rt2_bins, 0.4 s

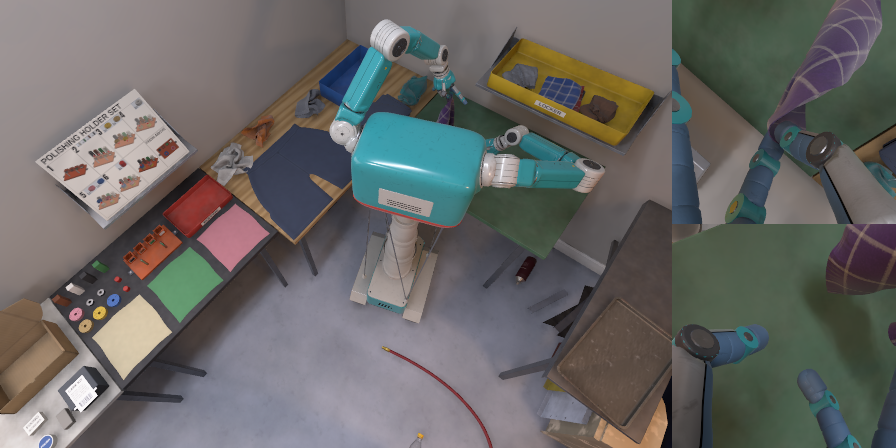R 326 -211 979, 0 55 -83, 100 1 0, 31, tips 0 -22 123, 96 0 109, 0 22 123, -96 0 109. L 413 -36 1204, 11 -38 -92, -85 44 -28, 0, tips 0 1 124, 83 0 119, 0 -6 127, -85 0 117. Base. Camera -792 -85 2350, 40 22 -89, 35 -93 -8

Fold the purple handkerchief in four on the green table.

0 127 129 125 147 128 126 193 128 128 128 128 128 128 128 128 128 128 128 128 131 127 128 140 107 83 255 128 128 128 128 128 128 128 128 128 128 128 128 128 128 128
